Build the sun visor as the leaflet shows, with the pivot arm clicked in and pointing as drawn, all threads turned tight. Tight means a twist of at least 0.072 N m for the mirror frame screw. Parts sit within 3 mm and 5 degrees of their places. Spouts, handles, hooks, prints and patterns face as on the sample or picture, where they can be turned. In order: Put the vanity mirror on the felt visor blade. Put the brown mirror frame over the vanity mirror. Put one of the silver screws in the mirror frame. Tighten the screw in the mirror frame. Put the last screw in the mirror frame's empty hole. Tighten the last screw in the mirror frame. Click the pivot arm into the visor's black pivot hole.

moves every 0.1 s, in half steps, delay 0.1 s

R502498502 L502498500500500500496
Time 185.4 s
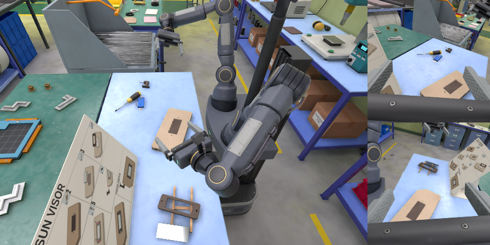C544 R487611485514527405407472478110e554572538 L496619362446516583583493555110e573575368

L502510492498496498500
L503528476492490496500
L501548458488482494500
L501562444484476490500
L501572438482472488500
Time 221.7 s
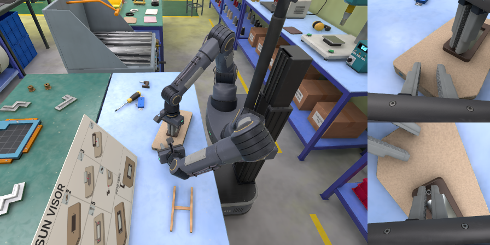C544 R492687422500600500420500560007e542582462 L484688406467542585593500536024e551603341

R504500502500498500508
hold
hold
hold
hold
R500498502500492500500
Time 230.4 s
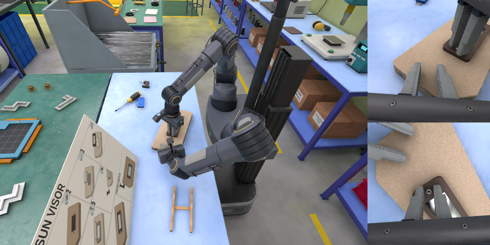C544 R492687422500600500425500566014e546584458 L484688406467542585593500536024e551603341

R502498502500412500500
R502500502500390500500
R500500502500388500500
R502498502500388500500
R502498502500388500500
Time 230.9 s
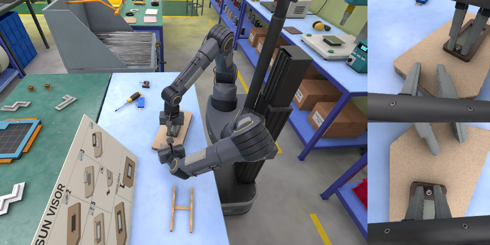C544 R492687422500600500402500479014e539582464 L484688406467542585593500536024e551603341

R502498502500388500500
R500498502498388500500
R500500502498388500500
R502500502500386500500
R502498502500388500500
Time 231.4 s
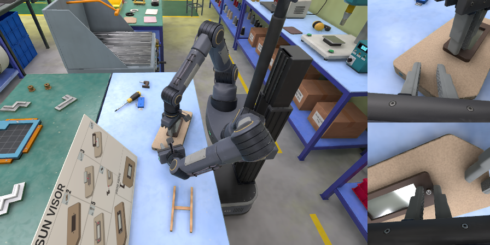C544 R492688422500600500469500405014e530582472 L484688406467542585593500536024e551603341

R502498502500386500500
R502498502500386500500
R502500502500386500500
R500500502500388500500
R500498502500386500500
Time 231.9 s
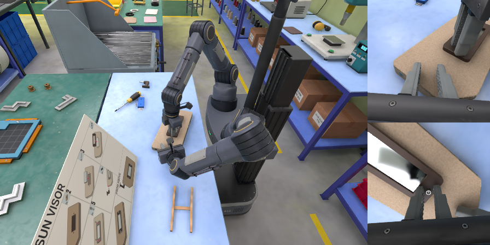C544 R492688422500600500566500425014e521583479 L484688406467542585593500536024e551603341

R502498500500386500500
R502500502500388500500
R502500502500388500500
R502500502500386500500
R502498502500388500500
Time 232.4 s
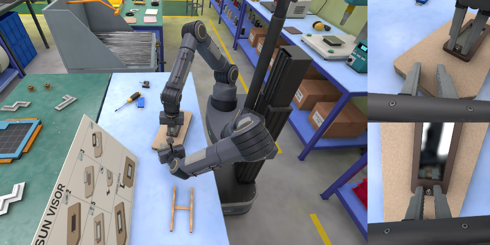C544 R492687422500600500598500519014e513587485 L484688406467542585593500536024e551603341

R502498502500386500500
R502500502500388500500
R502500502500388500500
R502500502500388500500
R500498502500388500500
